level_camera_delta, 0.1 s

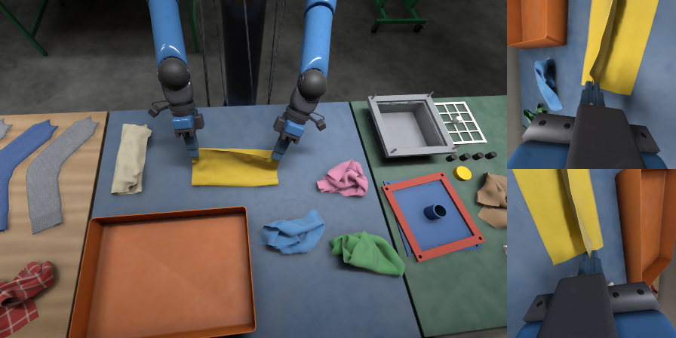R -144 625 312, 13 82 -56, -1 -57 -82, 2. L 107 626 309, -31 78 -53, 1 57 82, 2. Base. Camera 704, 5 92 39, 100 -6 0

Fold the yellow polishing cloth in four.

R499517517492500500498 L499516516493500500498 B500500500
